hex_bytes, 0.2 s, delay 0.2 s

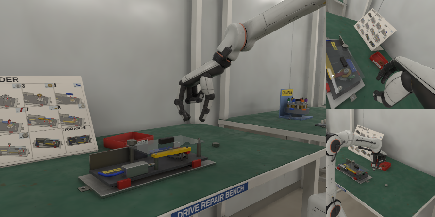R 107 128 887, -2 100 0, -91 -1 42, 34, tips 22 39 176, 34 94 178, 9 94 178, -14 57 94, -30 56 84. Camera 259, 0 12 99, 100 0 0

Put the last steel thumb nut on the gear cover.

60B705832806801707C04800800800800800800800800800800800800800800800
